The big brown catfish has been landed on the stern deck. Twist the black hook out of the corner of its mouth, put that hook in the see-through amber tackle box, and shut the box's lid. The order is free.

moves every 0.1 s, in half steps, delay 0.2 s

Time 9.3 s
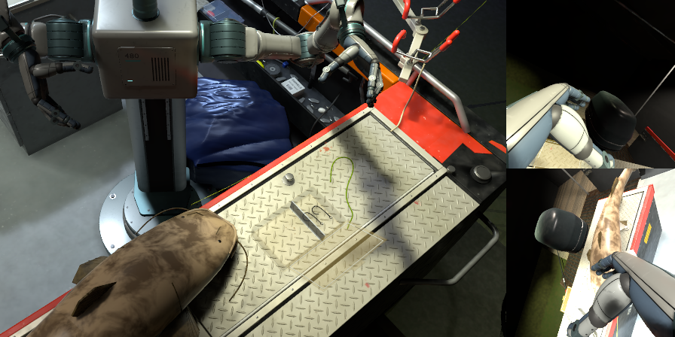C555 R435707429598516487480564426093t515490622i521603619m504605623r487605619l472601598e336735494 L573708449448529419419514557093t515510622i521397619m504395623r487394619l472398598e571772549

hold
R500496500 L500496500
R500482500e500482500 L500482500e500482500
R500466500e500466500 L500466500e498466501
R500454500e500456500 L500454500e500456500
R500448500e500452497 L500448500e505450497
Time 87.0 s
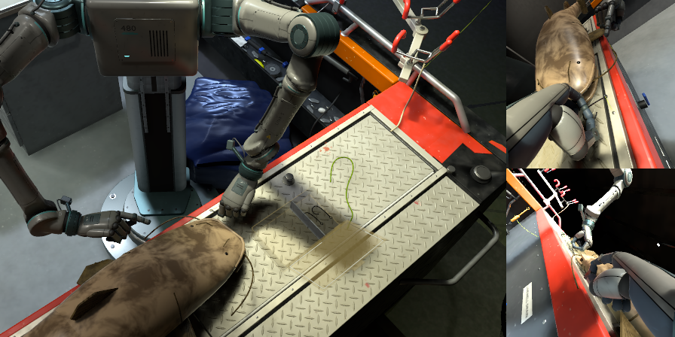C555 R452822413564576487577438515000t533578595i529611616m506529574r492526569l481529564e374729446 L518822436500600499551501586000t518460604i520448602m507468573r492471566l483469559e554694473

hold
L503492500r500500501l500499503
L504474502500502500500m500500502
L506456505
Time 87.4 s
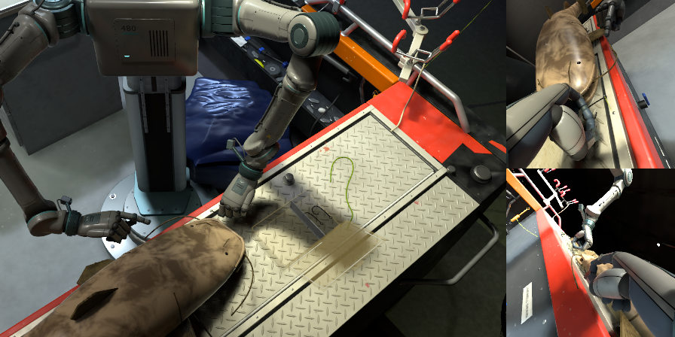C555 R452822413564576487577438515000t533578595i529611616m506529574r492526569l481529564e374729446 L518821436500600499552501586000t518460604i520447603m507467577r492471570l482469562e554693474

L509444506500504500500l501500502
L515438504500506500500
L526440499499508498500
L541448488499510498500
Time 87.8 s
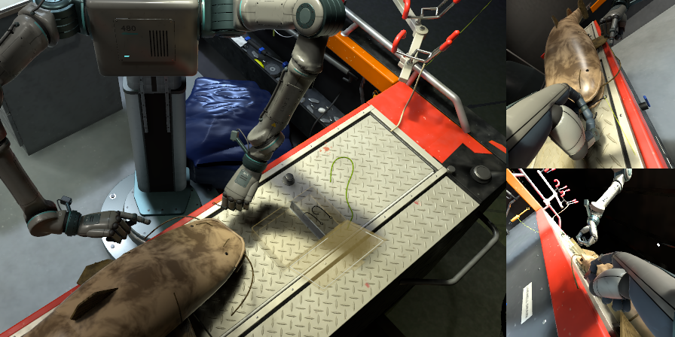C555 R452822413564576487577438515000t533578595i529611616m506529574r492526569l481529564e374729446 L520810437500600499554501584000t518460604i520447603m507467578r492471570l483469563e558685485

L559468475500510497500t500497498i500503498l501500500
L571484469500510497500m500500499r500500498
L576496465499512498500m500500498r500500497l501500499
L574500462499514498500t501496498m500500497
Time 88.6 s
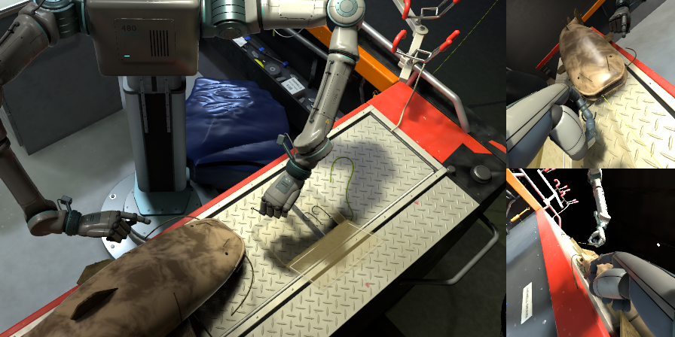C555 R451822413564576487577438515000t533578595i529611616m506529574r492526569l481529564e374729446 L549802423502600496569501572000t518460604i520448603m507467574r492471567l483469560e581715516

L533540484499506498500
L512548489m500501499
L502552496499500498500
L500552500t500497498
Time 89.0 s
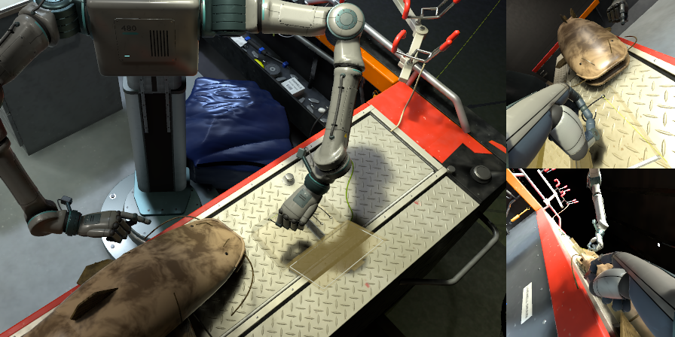C555 R452822413564576487577438515000t533578595i529611616m506529574r492526569l481529564e374729446 L556810420503600496572501570000t518460604i520448603m507467573r492471566l483470559e580717509

L500550500t500498499i500502499m499500502r500499500l501499502
L500542500m499499503r500500501l501499503
L500530500m500499504r500500502l501499504
L500522500
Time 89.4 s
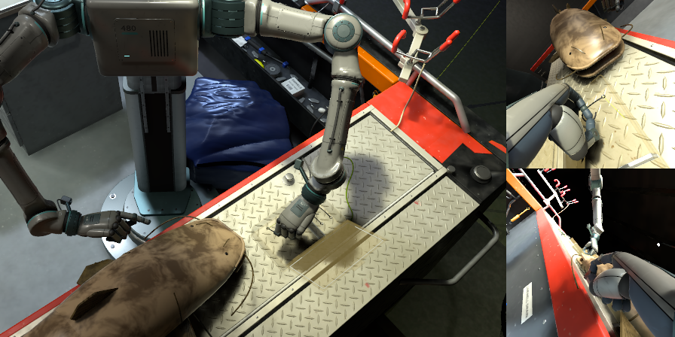C555 R452822413564576487577438515000t533578595i529611616m506529574r492526569l481529564e374729446 L556822419503600496571501570000t517460604i520447603m507467575r492471568l483469560e579720503

L500520500m500500502r499500501
L500514500m500500502
L500506500l500500502
hold
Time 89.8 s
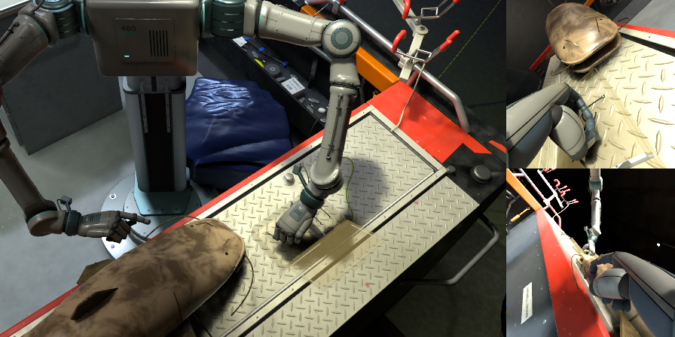C555 R452822413564576487577438515000t533578595i529611616m506529574r492526569l481529564e374729446 L556825419503600496571501570000t517460604i520448603m507467578r492471570l483469562e579722501

hold
Lt500498499i500499500m500499502r500500501l501499502
Lt500500499m500499503r500499503l501500504
Lt500505500i499494501l500500505
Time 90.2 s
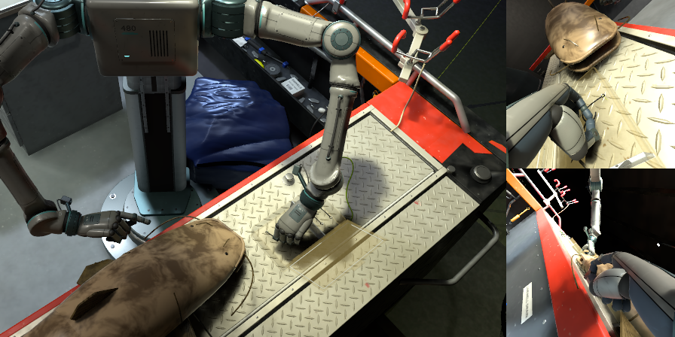C555 R452822413564576487577438515000t533578595i529611616m506529574r492526569l481529564e374729446 L556825420503600495571501570000t517460604i520447603m507467578r491471570l482469563e579722501

Lt500509499i498489502m499499503r500499503l500499506
Lt500508500m499499503r500499503
Lm499499503r500499503
Lt500502501m500499503r500500502l500499502
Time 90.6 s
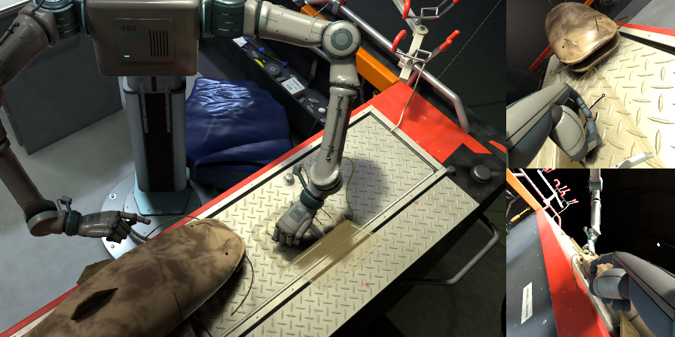C555 R452822413564576487577438515000t533578595i529611616m506529574r492526569l481529564e374729446 L556825420503600496571501570000t517467603i518438605m506465582r492469575l482469568e579722501

Lm500499503
Lm500499503r500500501
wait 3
L500484500
L500468500
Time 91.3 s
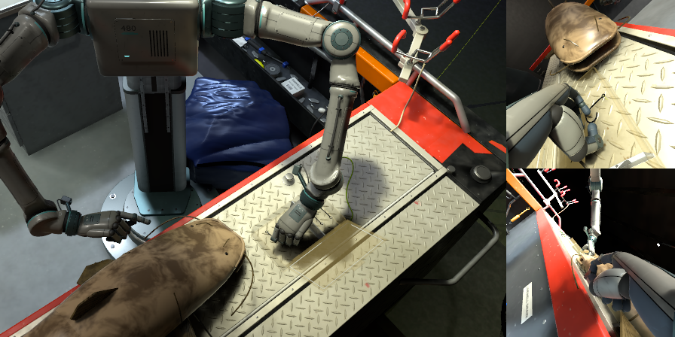C555 R452822413564576487577438515000t533578595i529611616m506529574r492526569l481529564e374729446 L556825420503600496571501570004t517468604i518435605m506464587r492469578l481468570e579722501

L500452500501498504500
L504442502501494509500
L505444504503486515500
L509454506505480521500
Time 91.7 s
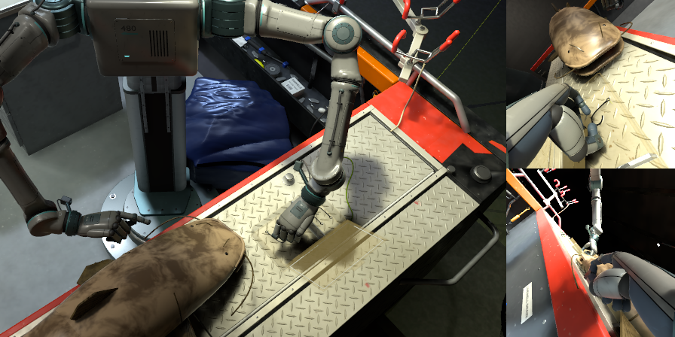C555 R452822413564576487577438515000t533578595i529611616m506529574r492526569l481529564e374729446 L556815420500600496570503571004t517468604i518435605m506464587r492469578l481468570e580719507

L509462506505478524500
L511466505503478525500
L509470506505478524500
L509470506505478524500
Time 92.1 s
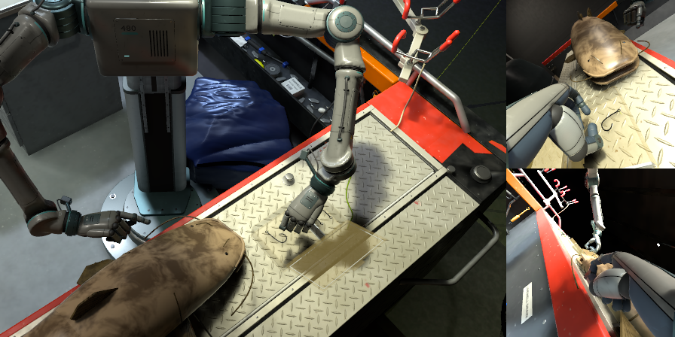C555 R452822413564576487577438515000t533578595i529611616m506529574r492526569l481529564e374729446 L557807421486599497558510581004t517468604i518435605m506464587r492469578l481468570e581722516

L509470506505478524500
L511474505505482521500
L507486503501490512500
L503496500501496504500
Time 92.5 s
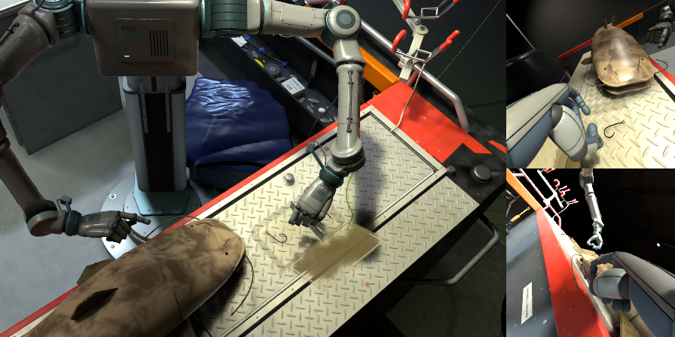C555 R452822413564576487577438515000t533578595i529611616m506529574r492526569l481529564e374729446 L559800422467594497540517590004t517468604i518435605m506464587r492469578l481468570e581730524

hold
hold
hold
Lt500503504i499496506m500498504r500500501
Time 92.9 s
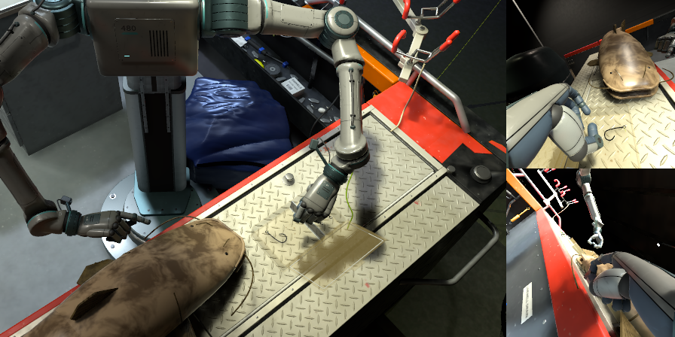C555 R452822413564576487577438515000t533578595i529611616m506529574r492526569l481529564e374729446 L559799422465594497538517591004t517468604i518435605m506464587r492469578l481468570e581731525

Lt501512510i498483513m499488518r499497514l500499506
Lt500528517i500471514m497461534r497479534l497488524
Lt499532514i501468508m498440531r495445542l492460534
Lt498529507i503480502m500443518r496431527l491442525
Lt499518502i502492500m499465504r499447508l493444506
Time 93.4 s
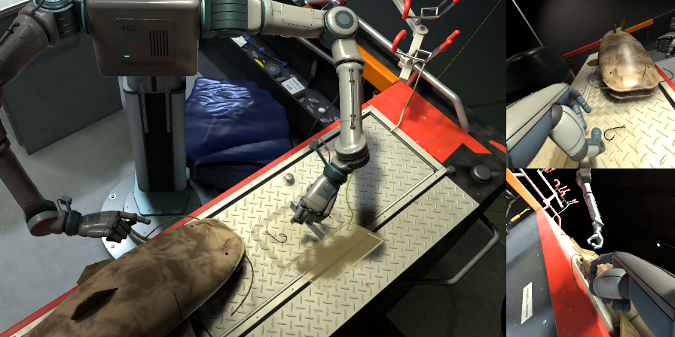C555 R452822413564576487577438515000t533578595i529611616m506529574r492526569l481529564e374729446 L559799422466594497538517591043t518486618i517413619m505443613r489459602l480463585e581731525

Lt500509500i503496499m500485499r501476498l497469496
Lt498503500r501491498l499485494
L501500502498498501500l500494497
L513500505501490512500
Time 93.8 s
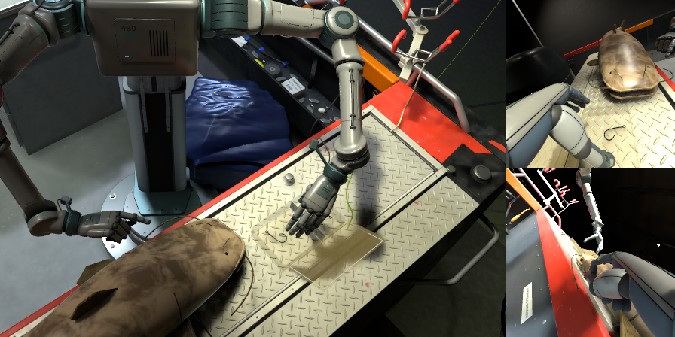C555 R452822413564576487577438515000t533578595i529611616m506529574r492526569l481529564e374729446 L559799422466594497538517591093t517510622i520398619m504396623r488398620l471403601e581731525

L529500509503480522500
L535498512504476527500
L537500513506476525500
L535500512506476525500
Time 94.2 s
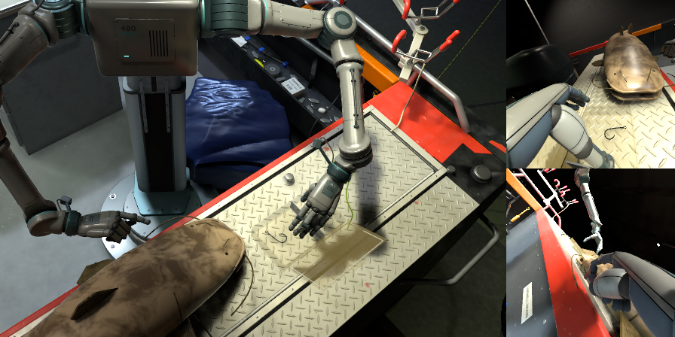C555 R452822413564576487577438515000t533578595i529611616m506529574r492526569l481529564e374729446 L564799424454588493524520595093t515510622i521397619m504395623r488395620l472399599e580736529

L534500513505474528500
L534500513505474528500
L534500513504476527500
L535500514504476527500
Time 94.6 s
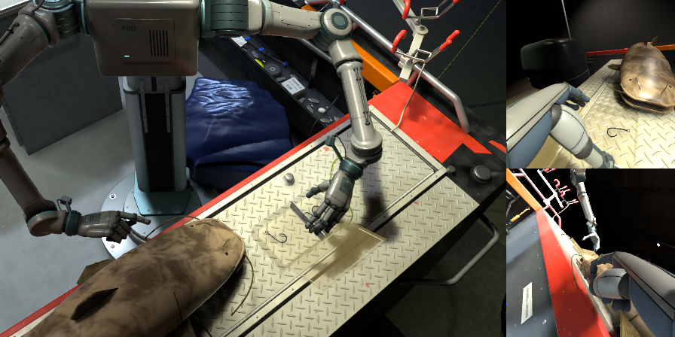C555 R452822413564576487577438515000t533578595i529611616m506529574r492526569l481529564e374729446 L571798426439578487502518598093t515510622i521397619m504395623r488395620l472399599e579740534

L534500513504476527500
L534500513504476527500
L534500513504476527500
L532500514504476527500
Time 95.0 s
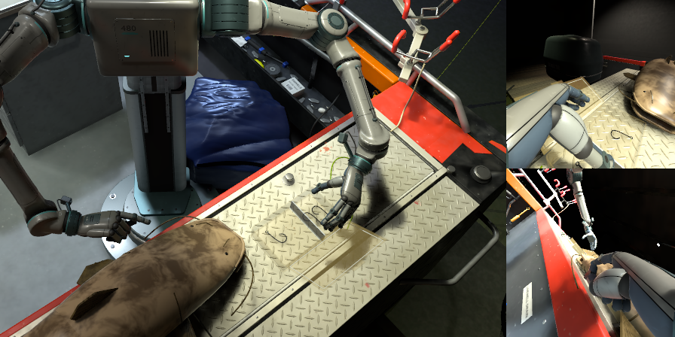C555 R452822413564576487577438515000t533578595i529611616m506529574r492526569l481529564e374729446 L577797428428566478483514597093t515510622i521397619m504395623r488395620l472399599e577744538

L532500514504476527500
L532502514504474527500
L531500512506476525500
L532500514507476527500
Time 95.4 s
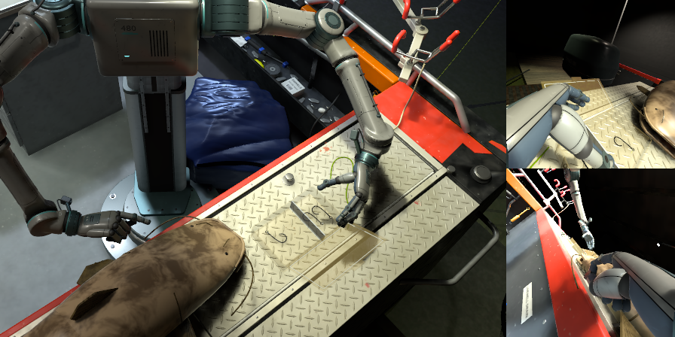C555 R452822413564576487577438515000t533578595i529611616m506529574r492526569l481529564e374729446 L584797431422552465463505593093t515510622i521397619m504395623r488395620l472399599e575746541

L534500513505474528500
L532502514504474527500
L533502511503476525500
L535504507504476527500
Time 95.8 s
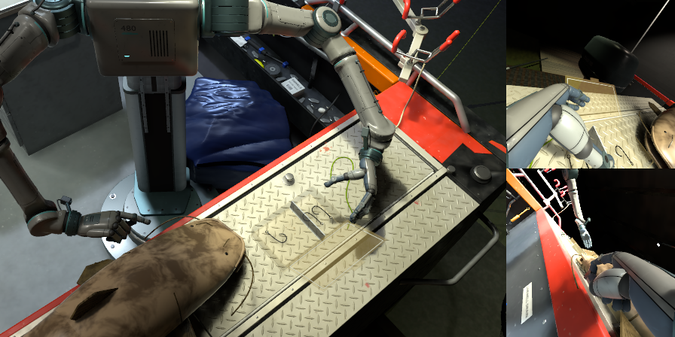C555 R452822413564576487577438515000t533578595i529611616m506529574r492526569l481529564e374729446 L592797433420537452446492584093t515510622i521397619m504395623r488395620l472399599e574747545

L537510500504476527500
L541522485504482519500
L541530471502490513500
L531530461e505524445
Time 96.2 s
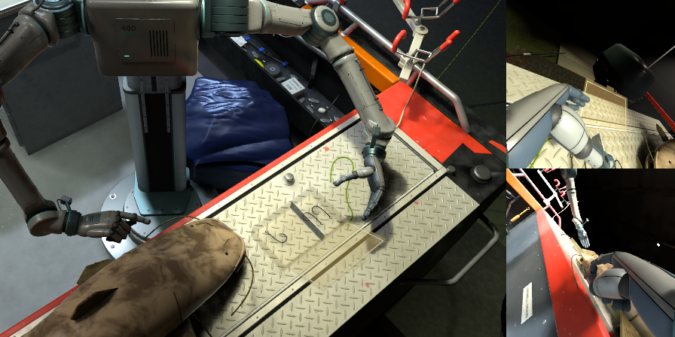C555 R452822413564576487577438515000t533578595i529611616m506529574r492526569l481529564e374729446 L600798434424523439435478572093t515510622i521397619m504395623r488395620l472399599e574748543

L519524457500498500500
L503514459
L489508461
L483506463
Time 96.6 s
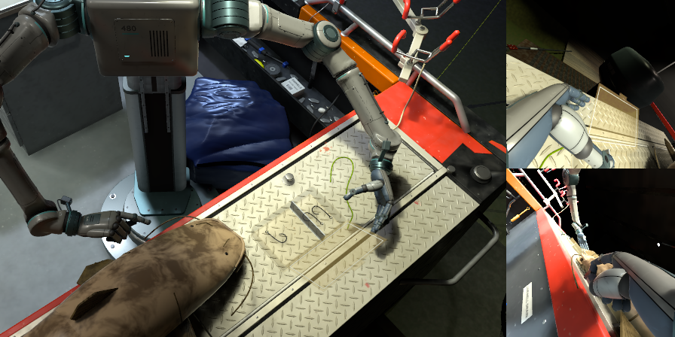C555 R452822413564576487577438515000t533578595i529611616m506529574r492526569l481529564e374729446 L605804425425520437434475570093t515510622i521397619m504395623r488395620l472399599e575753532

L484506464
L487504468
L487504472
L493502483
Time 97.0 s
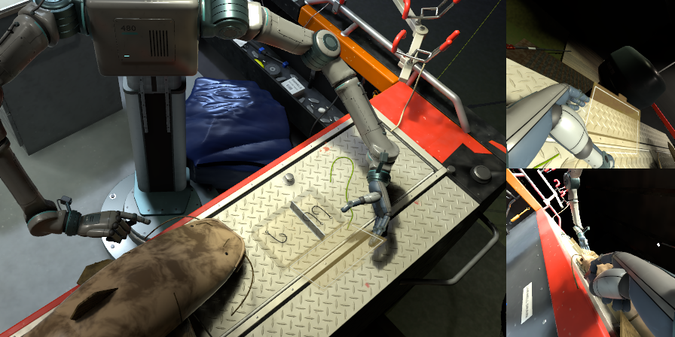C555 R452822413564576487577438515000t533578595i529611616m506529574r492526569l481529564e374729446 L602805417425521437434475570093t515510622i521397619m504395623r488395620l472399599e574755527

L498500494
hold
hold
L498482501t500488500i500510503m500512500r500512500l501508504
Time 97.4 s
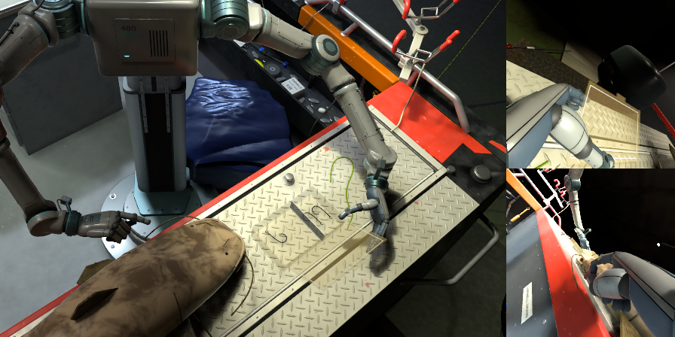C555 R452822413564576487577438515000t533578595i529611616m506529574r492526569l481529564e374729446 L601805414425521437433475570093t515510622i521397619m504395623r488395620l472399599e574756526

L494468502499500498500
L494470502498500497500t500489500i500505502m500512500l500509504
L497478502495502496500t500490500i500493498m500512500r500508499l500509504
L496480505494502495500t500489500m500512500r500510499l500508503
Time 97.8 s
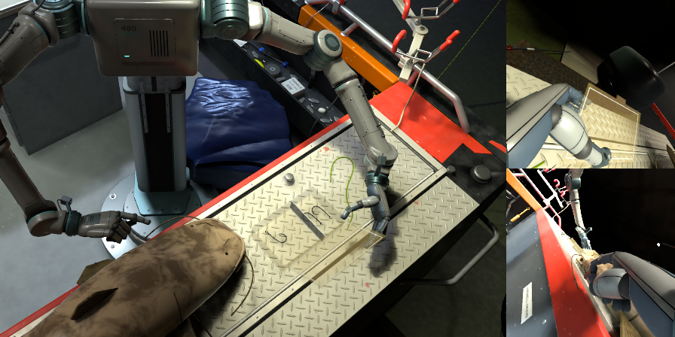C555 R452822413564576487577438515000t533578595i529611616m506529574r492526569l481529564e374729446 L600800414426521436433477570077t515498622i521405621m504407623r488406620l472408603e575752528

L494480509493502493500t500490500m500512500r500511500l500507502
L494480512495502489500t500493500m500512500r500511500l500510502
L492480516497502485500t500495500m500512500r500512500l500510502
L489482515496504481500t500496500m500510500r500512500l500506501
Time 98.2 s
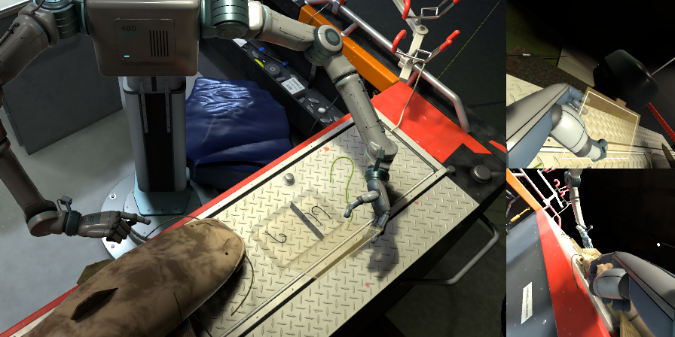C555 R452822413564576487577438515000t533578595i529611616m506529574r492526569l481529564e374729446 L599796416426523436433483572064t515488622i521397619m504421623r488418620l472417606e576751532

L489484515494504477500t500496500m500505500r500505500l501508501
L490486517493502476500t500495500m500499500r500505500
L490490520494502475500t500495500
L488490521495504476500t500494500
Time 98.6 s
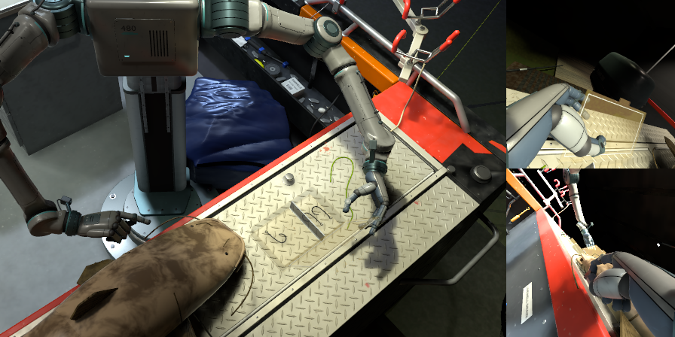C555 R452822413564576487577438515000t533578595i529611616m506529574r492526569l481529564e374729446 L597793420430532437433497574055t515482622i521397619m504428623r488428620l473427607e575750539

L487490519494504477500t500494499
L487492519495502479500t500504499i500501500m500502499r500487500l499487498
L486494522498500480500t500501499i500503501m500503499
L485498523499500478500t500500499i500504501m500504499l500489498
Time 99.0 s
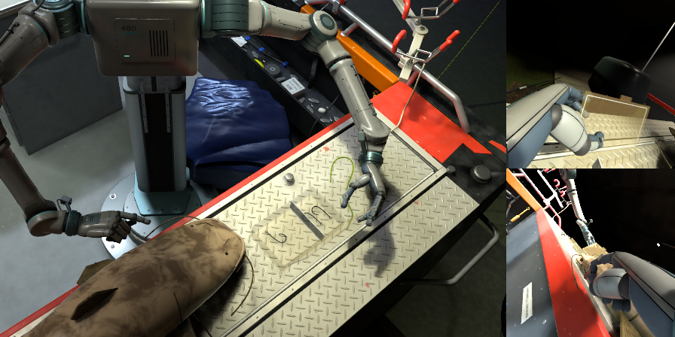C555 R452822413564576487577438515000t533578595i529611616m506529574r492526569l481529564e374729446 L594791424435542437435512575051t515477622i521397619m504426623r488428620l473426607e572751545

L483498524500498480500t501495499i500505501m500505499r500498500l500498500
L483500524500498480500
L486502522500498480500i500502501m500503500r500501500
L487504519500498480500t500495500i500505502m500503500r500505500l500505501
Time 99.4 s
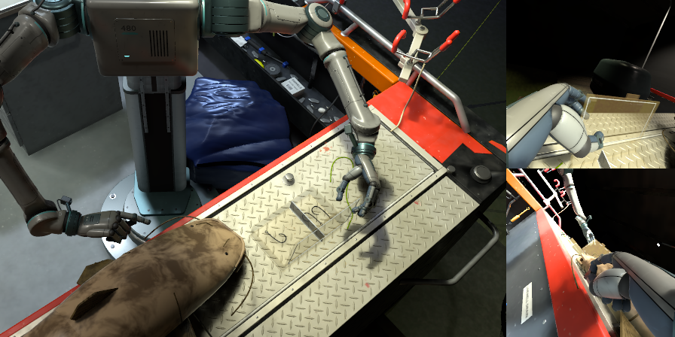C555 R452822413564576487577438515000t533578595i529611616m506529574r492526569l481529564e374729446 L591791430445553436437524574044t516475621i521403620m504431622r488419620l472417606e569750553

L487506519502498479500m500502500
L487510519502498479500
L487512519500498480500
L485516520500498480500t500498499r500501500l500501500
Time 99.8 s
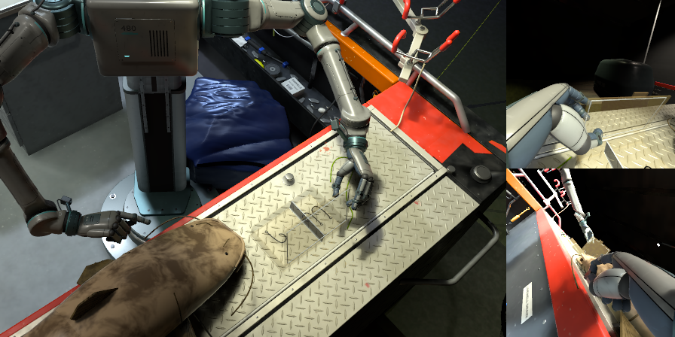C555 R452822413564576487577438515000t533578595i529611616m506529574r492526569l481529564e374729446 L589793434454561436440532573037t516471621i521407622m504433622r488423620l472421607e566749559

L482522523500498480500i500501500r500501500l500502500
L480526524502498482500t499503502i500505501m500498501r500505500l501507501
L481528526503498480500t499504502i500511501r500506500
L483530524506498484500i500516501r500506500
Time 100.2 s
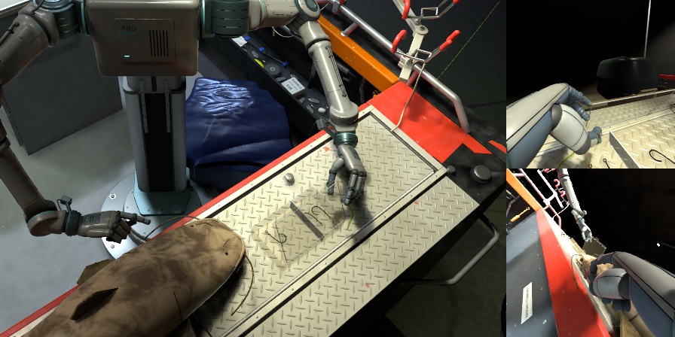C555 R452822413564576487577438515000t533578595i529611616m506529574r492526569l481529564e374729446 L585798439465568435444540572035t516470620i521409622m504433622r488425620l472424607e560752564

L486532522506500488500i500512500
L489530515t500501500i500509500
L489528513502502499500i500509500
L493526510500504500500t501496499i500504500m500501500
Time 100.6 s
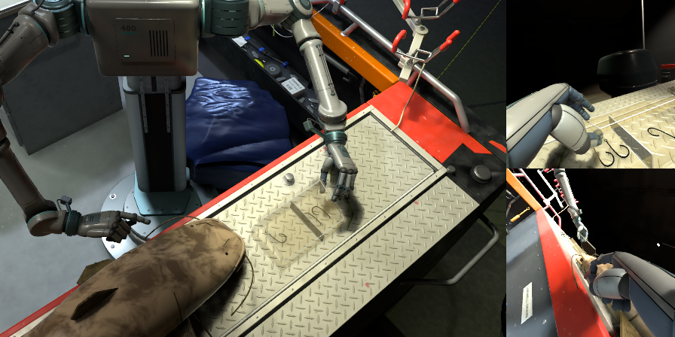C555 R452822413564576487577438515000t533578595i529611616m506529574r492526569l481529564e374729446 L583804443472573438447543573031t515474622i521424623m504431623r488431620l473429608e556754567

L497524510t501500500i500504500m500500499
L500522514
L505520521t501500500
L506512523e494494509
